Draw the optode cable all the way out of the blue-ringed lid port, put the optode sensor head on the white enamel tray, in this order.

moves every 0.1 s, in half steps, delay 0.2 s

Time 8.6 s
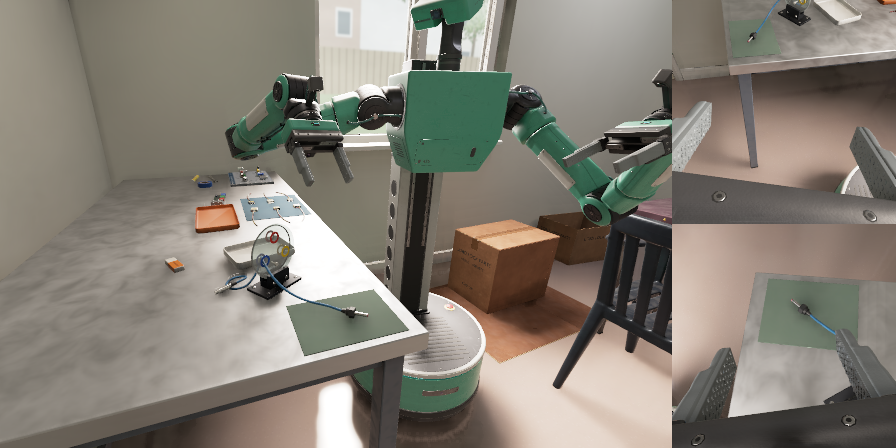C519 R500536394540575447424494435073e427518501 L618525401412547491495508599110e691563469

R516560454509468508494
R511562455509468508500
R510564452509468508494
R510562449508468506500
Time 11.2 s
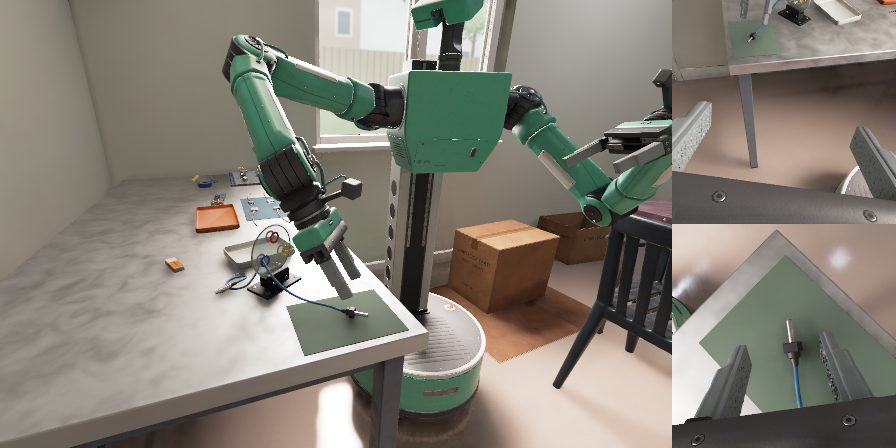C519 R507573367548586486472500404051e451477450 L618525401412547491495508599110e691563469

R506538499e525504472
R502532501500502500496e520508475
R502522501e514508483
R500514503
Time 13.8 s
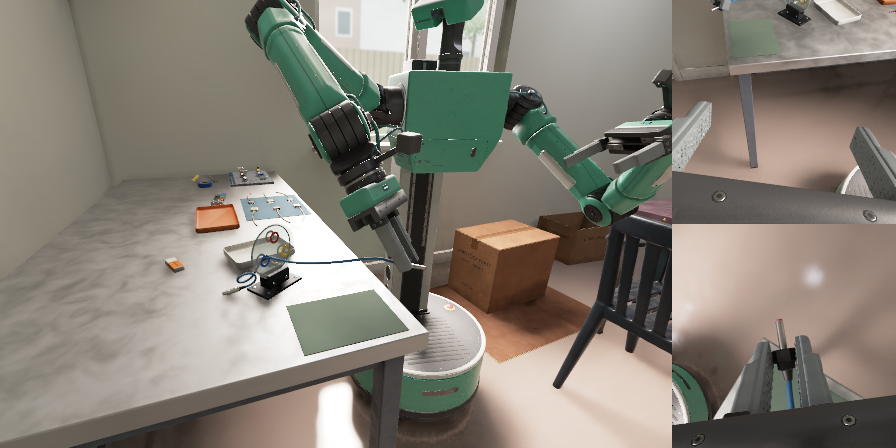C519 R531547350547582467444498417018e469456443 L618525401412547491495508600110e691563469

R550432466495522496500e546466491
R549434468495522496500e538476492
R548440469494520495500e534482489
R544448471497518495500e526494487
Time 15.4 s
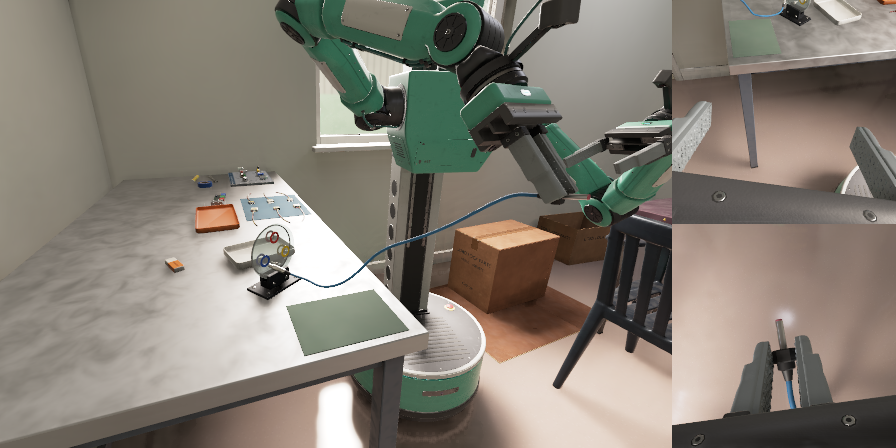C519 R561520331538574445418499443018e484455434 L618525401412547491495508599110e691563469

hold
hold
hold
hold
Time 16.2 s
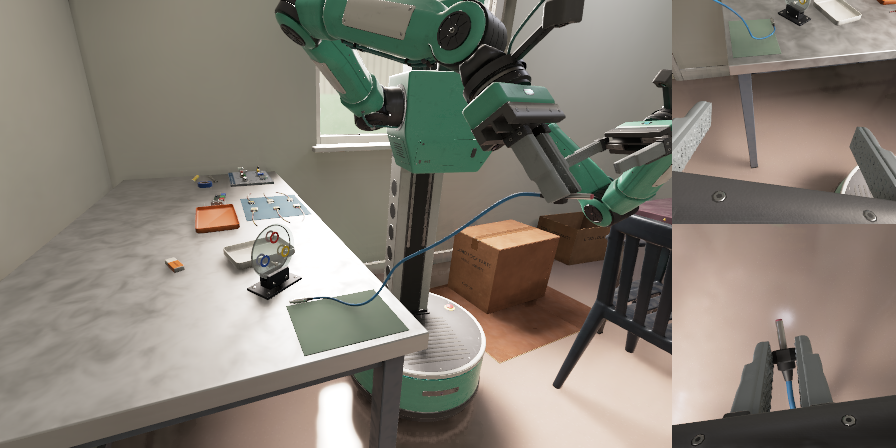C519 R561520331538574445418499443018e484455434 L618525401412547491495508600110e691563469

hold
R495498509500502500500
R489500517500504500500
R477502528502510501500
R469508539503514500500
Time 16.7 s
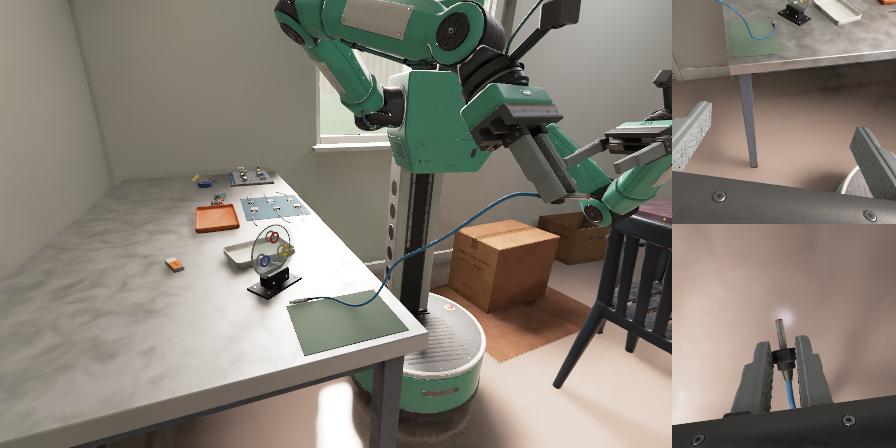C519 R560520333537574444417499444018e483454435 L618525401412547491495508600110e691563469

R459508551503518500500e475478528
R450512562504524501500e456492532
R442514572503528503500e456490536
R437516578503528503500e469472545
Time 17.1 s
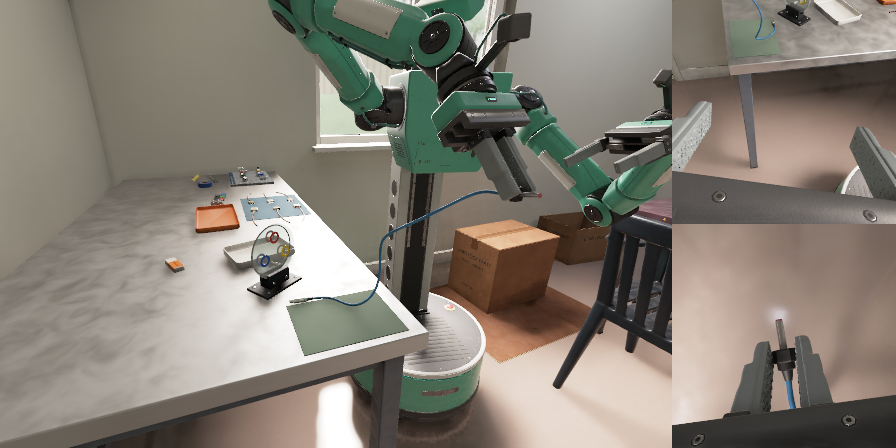C519 R549523345527576441409501459018e477449442 L618525401412547491495508600110e691563469

R436516582506530502500
R436516582506530502500
R435518581506530502500
R435518581506530502500
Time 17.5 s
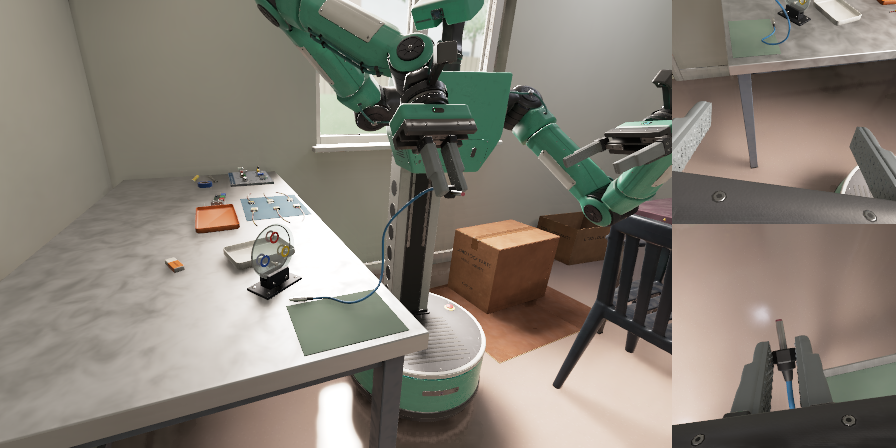C519 R536526360514578439402501478018e468443453 L618525401412547491495508600110e691563469

R435518581506532502500
R435518581506532499500
R433518583506530499500
R433518583506530502500
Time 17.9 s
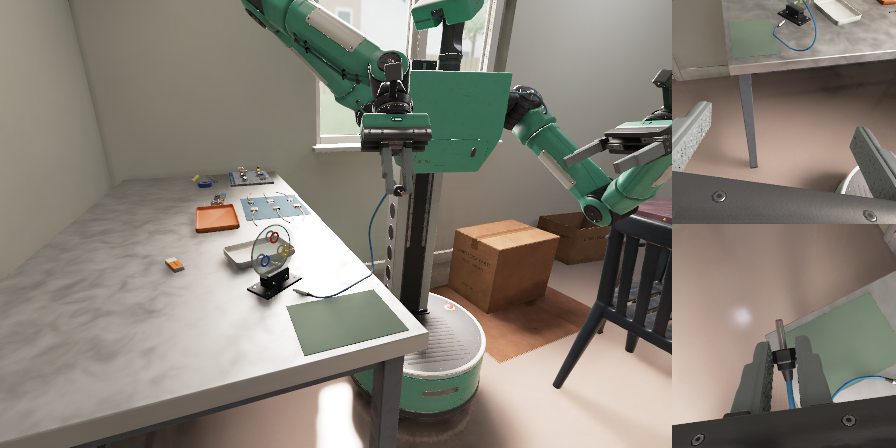C519 R521531378500580440400501501018e458443464 L618525401412547491495508600110e691563469

R435516581506532502500
R435516581506532499500
R433518583506532499500e455528556
R433518583507530501500e459528557
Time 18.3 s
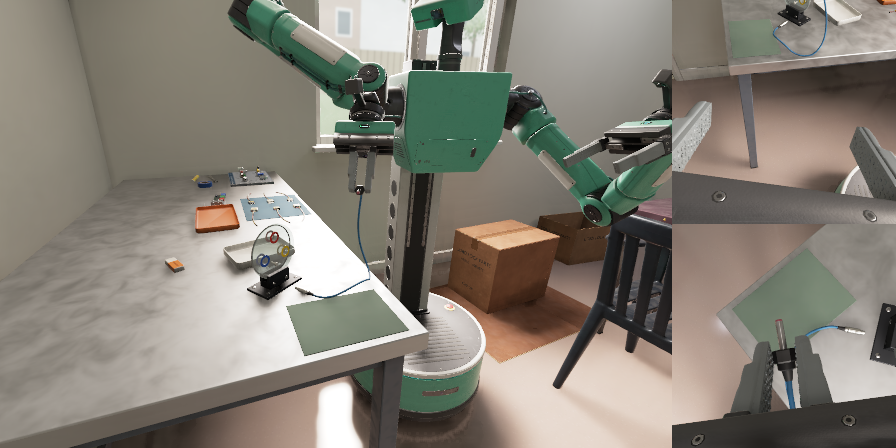C519 R506535395487582444403502524018e446449477 L618525401412547491495508600110e691563469

R432518581507530501500e461534561
R430522577506530499500
R428526570504530501500e466542565
R427530565506528502500e482508560
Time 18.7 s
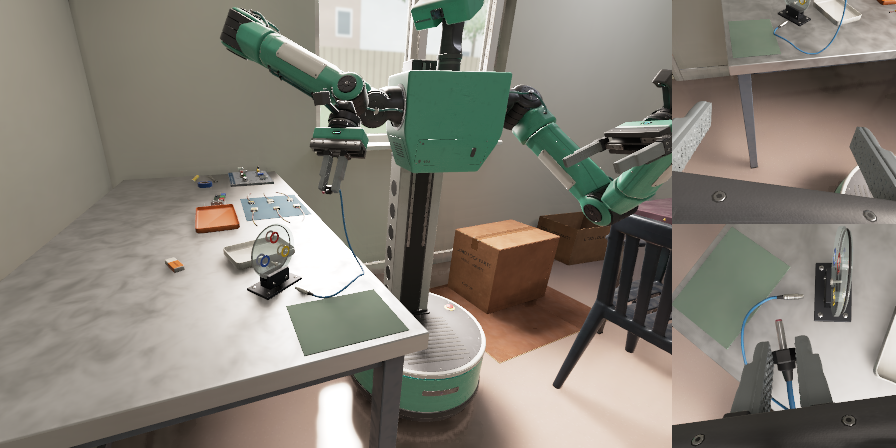C519 R491540412477584451411502546018e436458492 L618525401412547491495508600110e691563469

R424534559506524499500e505474558
R422536552506524499500
R424542544504522501500
R427548536503518500500
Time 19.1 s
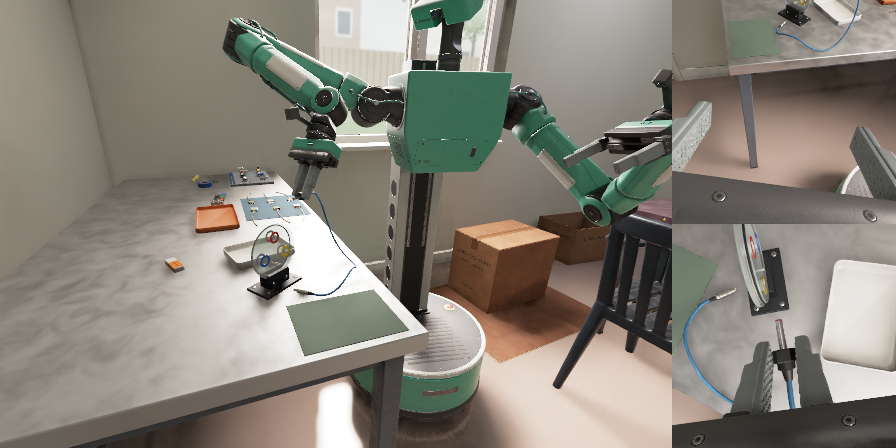C519 R474548425469586459422501562018e435455506 L618525401412547491495508600110e691563469

R435552527503514500500
R445554517503510500500
R455552508501506498500
R465548502500504500500
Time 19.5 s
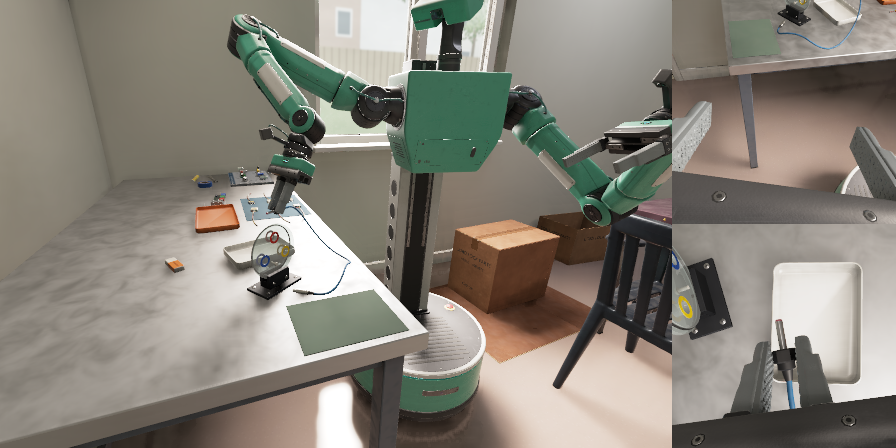C519 R459560430465587465429500570018e435455509 L618525401412547491495508600110e691563469

R474540500
R484532497
R491522498e494516485
R496512499
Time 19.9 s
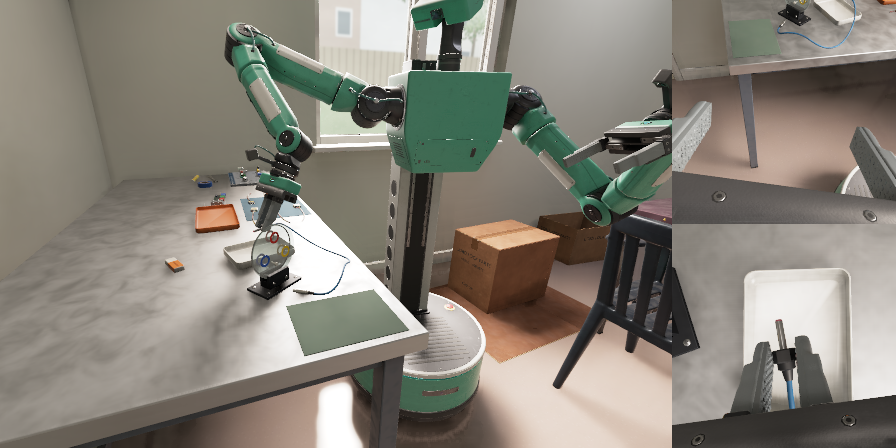C519 R452571430464587465430500572018e433461507 L618525401412547491495508600110e691563469

R499504502
hold
hold
R497504503
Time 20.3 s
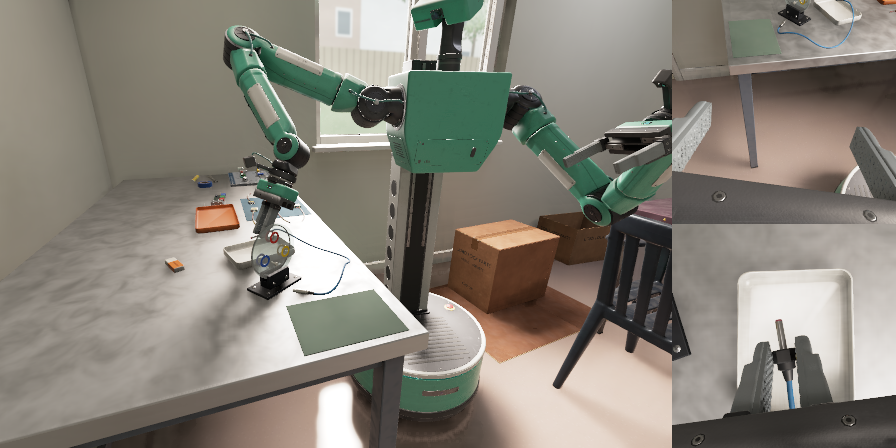C519 R451572429464587465430500572018e432462505 L618525401412547491495508600110e691563469

R493516502
R492526501
R492532501
R494530501
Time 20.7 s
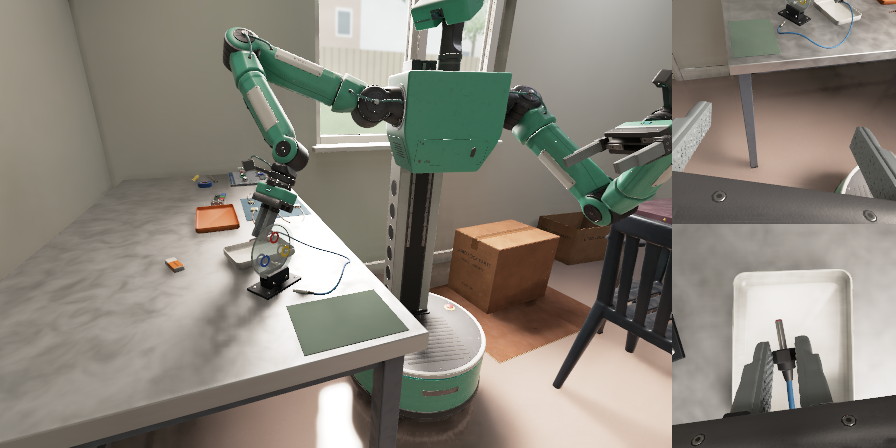C519 R450577429464587465430500571018e431464504 L618525401412547491495508600110e691563469

R497526500
R499518502
R499508502
R502502501
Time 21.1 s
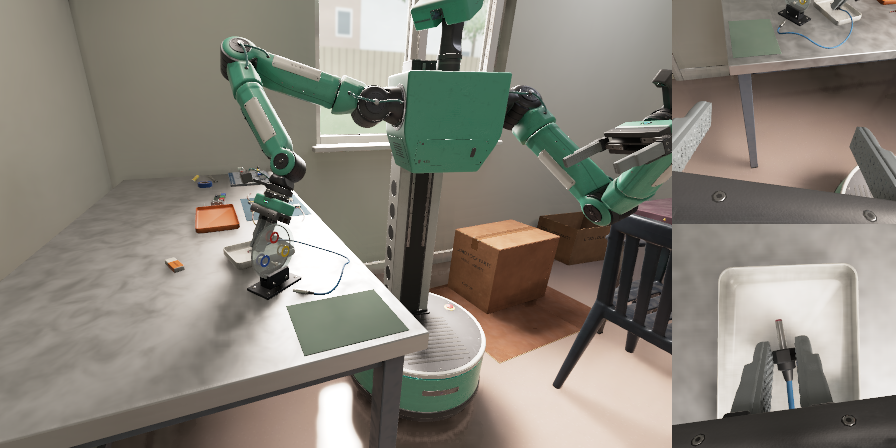C519 R448582429464587465430500572018e430470503 L618525401412547491495508600110e691563469

hold
hold
hold
R500498503500500500524
hold
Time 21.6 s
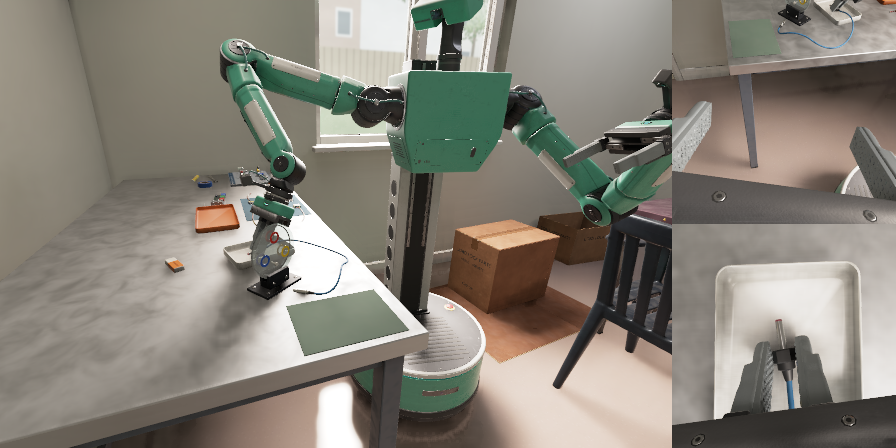C519 R448582429464587465430500572018e430470502 L618525401412547491495508600110e691563469

hold
hold
R502492501
R502482501
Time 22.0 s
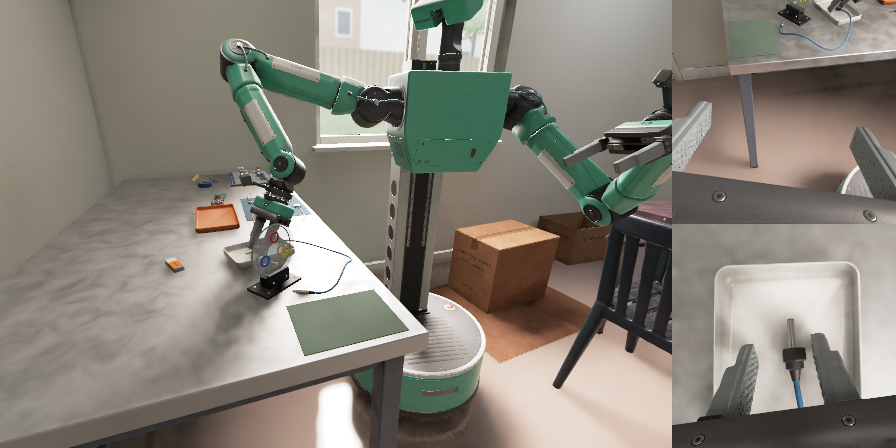C519 R448583429464587466430500572042e430470502 L618525401412547491495508600110e691563469

R502466504500500500504
R503448505
R507434508500500500518
R510426510e525436523
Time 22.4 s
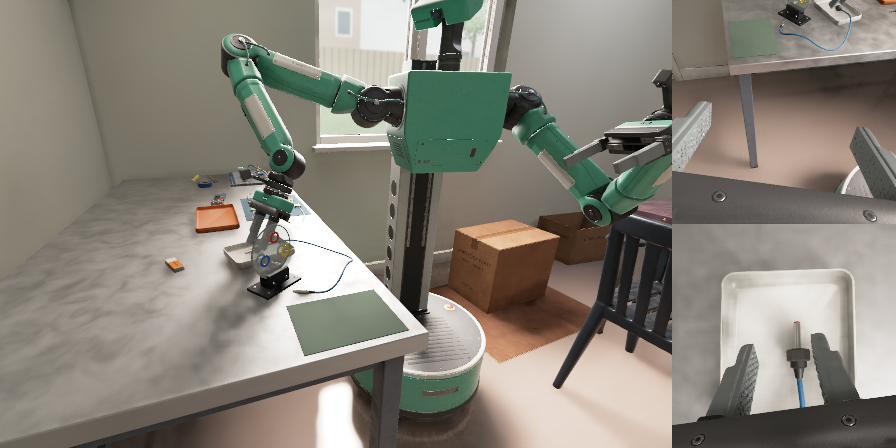C519 R449576429464587466430500572046e431464505 L618525401412547491495508600110e691563469

R511424512500500500514e530432524
R511424514e533436529
R511434512500500500506e530446527
R508452509
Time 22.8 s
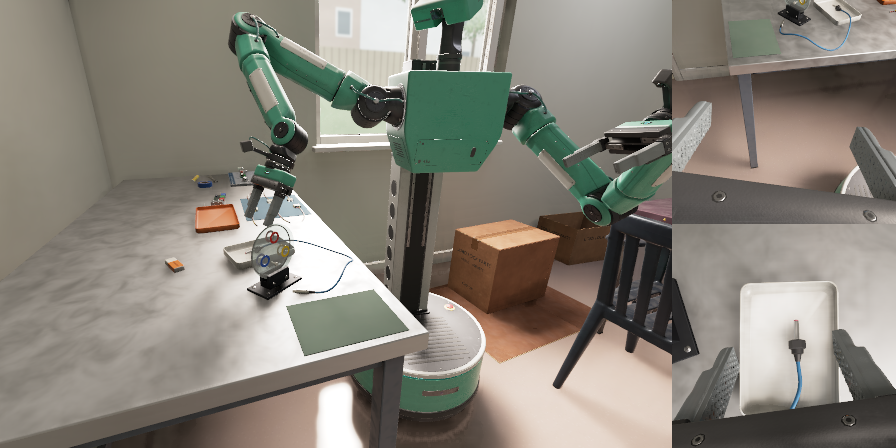C519 R451557432464587465430500572080e438449511 L618525401412547491495508600110e691563469

R505472507
hold
hold
hold
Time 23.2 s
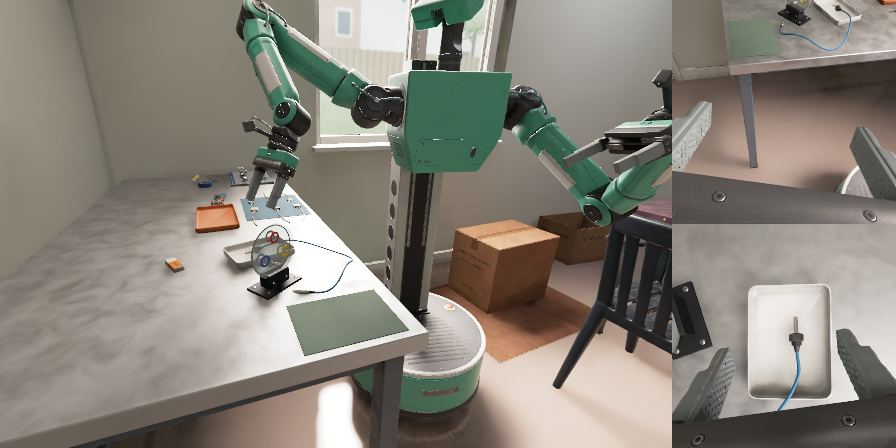C519 R452553433465587466430500572080e441444515 L618525401412547491495508600110e691563469

hold
hold
hold
hold
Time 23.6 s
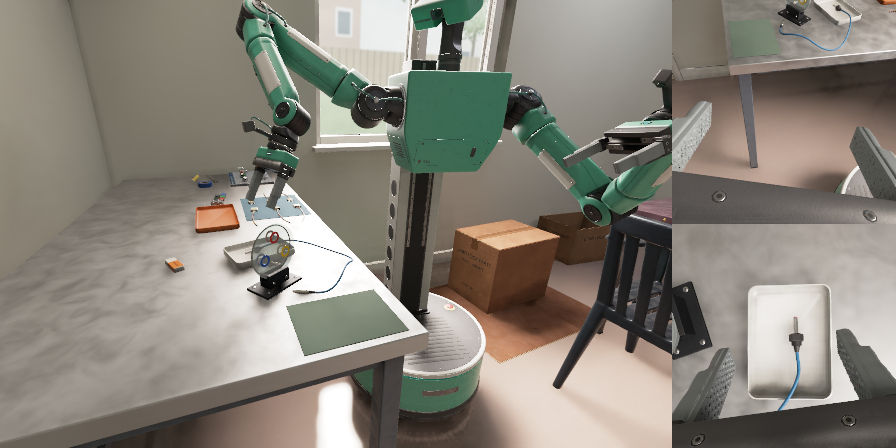C519 R452553433465587466430500572080e441444515 L618525401412547491495508600110e691563469

hold
hold
hold
hold
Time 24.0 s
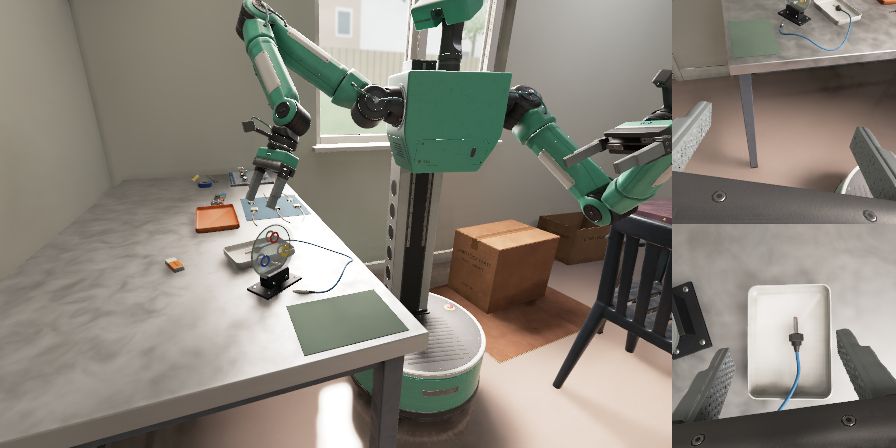C519 R452553433465587466430500571080e441444515 L618525401412547491495508600110e691563469

done
